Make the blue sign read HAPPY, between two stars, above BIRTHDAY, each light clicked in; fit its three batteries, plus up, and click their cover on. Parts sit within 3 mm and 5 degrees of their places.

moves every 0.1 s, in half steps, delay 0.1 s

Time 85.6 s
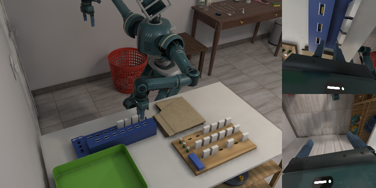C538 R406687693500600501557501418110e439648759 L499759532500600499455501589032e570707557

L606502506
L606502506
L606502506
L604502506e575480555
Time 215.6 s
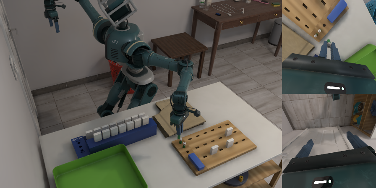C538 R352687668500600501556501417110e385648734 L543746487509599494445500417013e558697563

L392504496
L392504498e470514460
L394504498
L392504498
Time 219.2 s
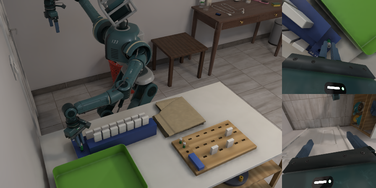C538 R352687668500600501556501417110e385648734 L418766485516598489445500417013e472711532

L498510502
L496506503
L498506500500500502500
L498506500503500506500
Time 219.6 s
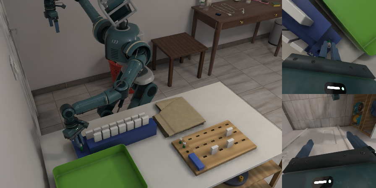C538 R352687668500600501556501417110e385648734 L418767485519597487445500417013e470712533

L502506500508500511500
L506506497508500513500
L504504497505500509500
hold
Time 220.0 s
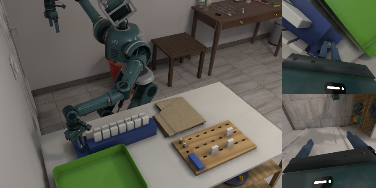C538 R352687668500600501556501417110e385648734 L418769485512599492445500416013e472713532

hold
hold
L500512500500500502500
L502522500503500504500
L502526500
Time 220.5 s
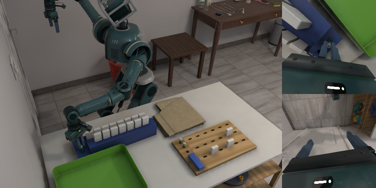C538 R352687668500600501556501417110e385648734 L418770485511599492445499416013e473713532

L500522500
L500516500
L500512500500500500510
L500508500500500500507
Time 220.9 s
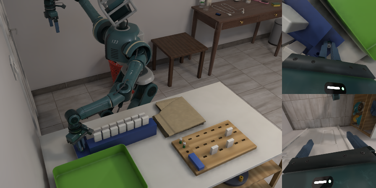C538 R352687668500600501556501417110e385648734 L418775485510599493445500416013e473715533

L500502500
hold
L500494500
L500474500
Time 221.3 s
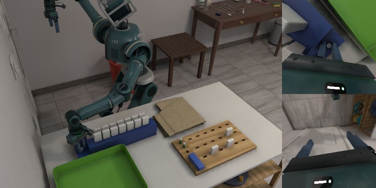C538 R352687668500600501556501417110e385648734 L418775485510599493445500416020e473715533

L500448500
L502420500
L508402501
L533404501
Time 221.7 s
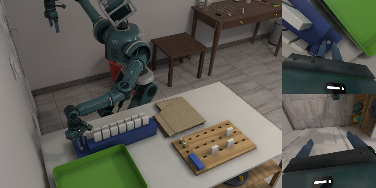C538 R352687668500600501556501417110e385648734 L418768485510599493445500416020e474711532

L561424505500500500506
L586460505502500502500e593484486
L602486507
L610504507502500502500
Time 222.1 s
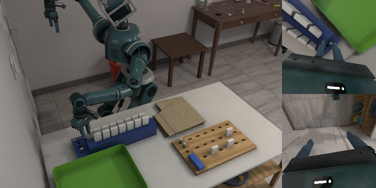C538 R352687668500600501556501417110e385648734 L430749485509599493445499416026e488705529

L608510508502500502500
L606508508503500504500
L606508508
L608508508502500502500
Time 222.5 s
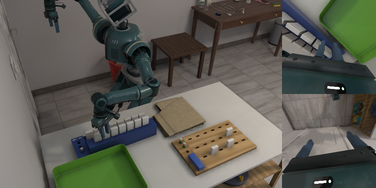C538 R352687668500600501556501417110e385648734 L452750487507600494445499416026e513705531

L610508507
L608508508502500502500
L608508508502500502500
L608508508502500502500
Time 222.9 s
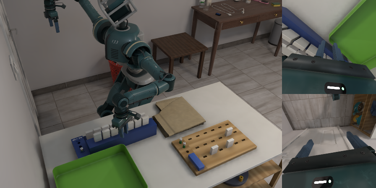C538 R352687668500600501556501417110e385648734 L478752489505600496445499416026e533702539

L606508508502500502500e566486550
L611508509502500502500
L608508508502500502500
L608508508502500502500
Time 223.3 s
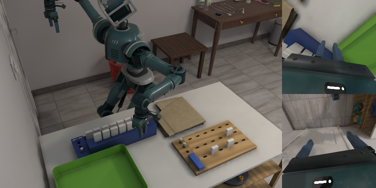C538 R352687668500600501556501417110e385648734 L502753491504600497445500417026e548698550

L606508508500500502500
L608508508500500502500e535494545
L608508508502500502500e528498540
L606508508502500502500e524500535
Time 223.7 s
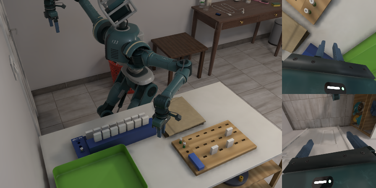C538 R352687668500600501556501417110e385648734 L526755493502600498445500417026e557695561

L606510508502500502500e519500529
L600524507e514502524
L588542507500500502500e511510517
L553552504e505514505
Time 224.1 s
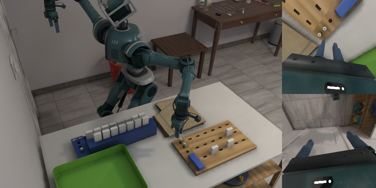C538 R352687668500600501556501417110e385648734 L549759495500600500445500417026e561695568

L522552501e499512496
L504532499e497506494
Re502498500 L500510500e500502498
hold
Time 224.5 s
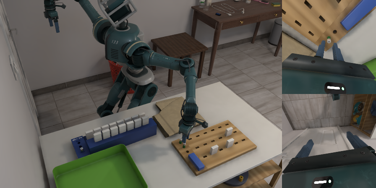C538 R352687668500600501556501417110e385648734 L557769495499600500445500417026e562698568

hold
L500516500
L498530500500500498493
L498536498
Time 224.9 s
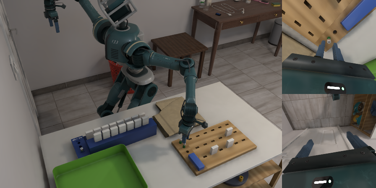C538 R352687668500600501556501417110e385648734 L557770495500600500445500417026e562698568

L500532500502498500500
L500520500
L500506500500500500500
L500500500
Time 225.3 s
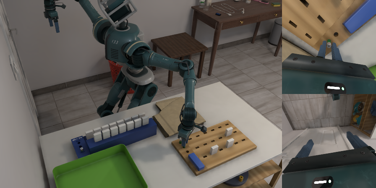C538 R352687668500600501556501417110e385648734 L557776495500600501446501416019e561699566

L500500500500500500481
hold
hold
hold
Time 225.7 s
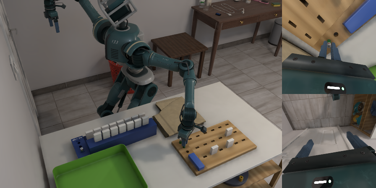C538 R352687668500600501556501417110e385648734 L557776495500600501445501416013e561699566

L500496500
L500476500
L500450500e506492513
L500422502e508488515
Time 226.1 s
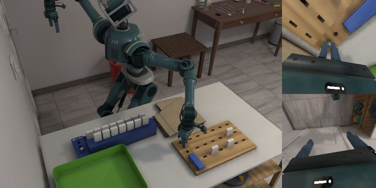C538 R352687668500600501556501417110e385648734 L557774495500600500445500416013e561699567

L500402502e506480515
L494394501
L482398501
L453418499
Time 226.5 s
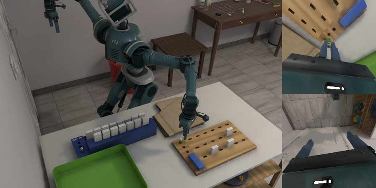C538 R352687668500600501556501417110e385648734 L556754495500600500446500416013e562695570

L425442497
L402470497e486500476
L394490496e484508472
L392500496e478506465
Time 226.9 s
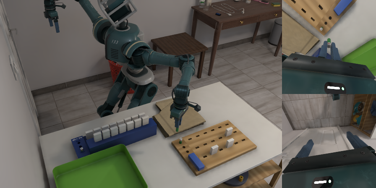C538 R352687668500600501556501417110e385648734 L541741495501600500445501416013e560691567

L392502498e474506460
L391500499e472510460
L390500497e464516453
L394500496
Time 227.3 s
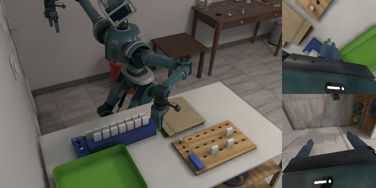C538 R352687668500600501556501417110e385648734 L517740494501600500445501416013e555693558

L392500496
L394502498
L392500498
L391500499
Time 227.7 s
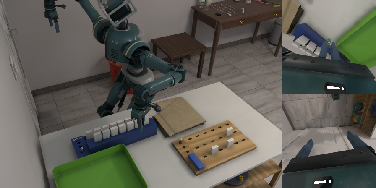C538 R352687668500600501556501417110e385648734 L494741493501600500446501416013e544697547

L392500496
L394500496
L392500496
L392500498
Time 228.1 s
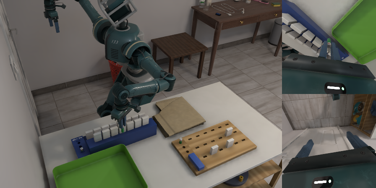C538 R352687668500600501556501417110e385648734 L470741493501600500445501416013e528703536

L392500498
L392500498
L392500498e405500484
L392500498e401494491
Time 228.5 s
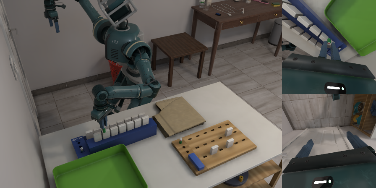C538 R352687668500600501556501417110e385648734 L447740492501600500445501416013e507707530

L396502496e401498499
L398522497
L411546498
L441574499
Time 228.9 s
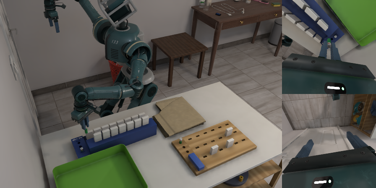C538 R352687668500600501556501417110e385648734 L423742492501600500445501416013e485707529

L471594498
L491588497
L500562498
L502532500
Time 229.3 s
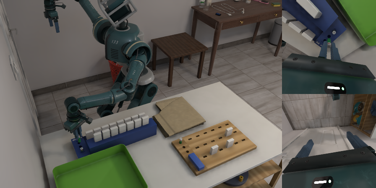C538 R352687668500600501556501417110e385648734 L415760491501600500445500416013e478713531

L502512502
hold
hold
hold
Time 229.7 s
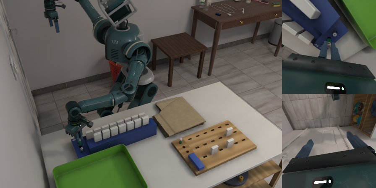C538 R352687668500600501556501417110e385648734 L415764491500600500445500416013e478715531

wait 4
L498506498495500495500
L498512498490500489500
L496514501490500487500
L496514503492500489500
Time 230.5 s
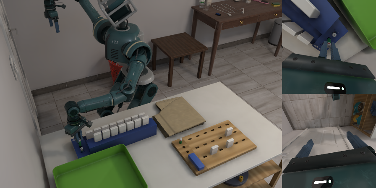C538 R352687668500600501556501417110e385648734 L415765491504600496445499416013e477715532

L496512503
L498508502
L498504502502500502500
L498504502505500505500
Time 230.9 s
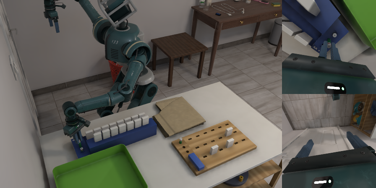C538 R352687668500600501556501417110e385648734 L414768492509599493445499416013e474716532

L502506498508500511500
L506506497508500513500
L504504497505500509500
hold
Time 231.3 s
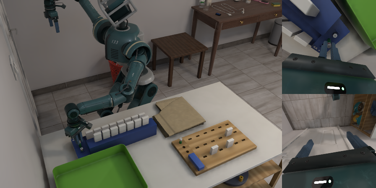C538 R352687668500600501556501417110e385648734 L415769491503600498446500416013e477717532

hold
L502510500500500502500
L502522500
L502526498502500502500
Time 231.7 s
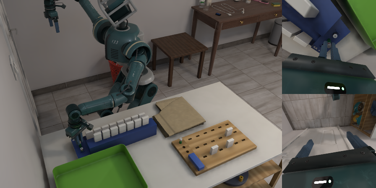C538 R352687668500600501556501417110e385648734 L415769491501600499445499416013e478717532

L500524500
L500518500
L500512500500500500510
L500506500500500500507
